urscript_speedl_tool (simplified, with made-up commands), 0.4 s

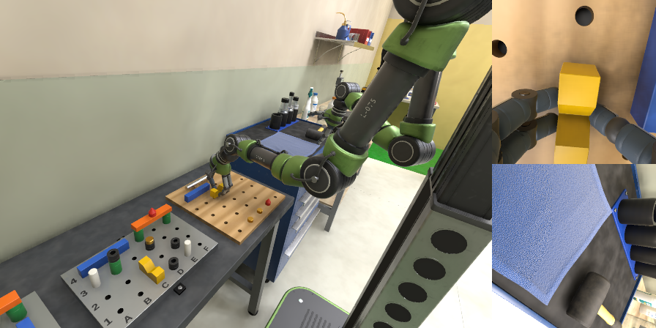R 383 345 1098, -33 67 67, -29 -74 60, 126, tips 0 -75 146, 12 74 147, -12 74 147. L -48 549 785, 0 100 0, -83 0 56, 19, tips 0 19 145, 12 -17 146, -12 -17 147. Base. Camera 1439, 5 47 88, 99 -11 0

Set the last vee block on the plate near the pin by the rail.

right: speedl(in_tool([0.000, 0.000, 0.000, 0.00, 0.00, 0.00]), a=5)
right: rq_move(0)
right: set_thumb([0.000, 0.000, 0.000])
right: set_index([0.000, 0.000, 0.000])
right: set_middle([0.000, 0.000, 0.000])
left: speedl(in_tool([0.059, -0.014, -0.104, 0.00, 0.00, -0.20]), a=5)
left: rq_move(247)
left: set_thumb([0.000, 0.000, 0.000])
left: set_index([0.000, 0.000, 0.000])
left: set_middle([0.000, 0.000, 0.000])
set_base([0.000, 0.000, 0.000])
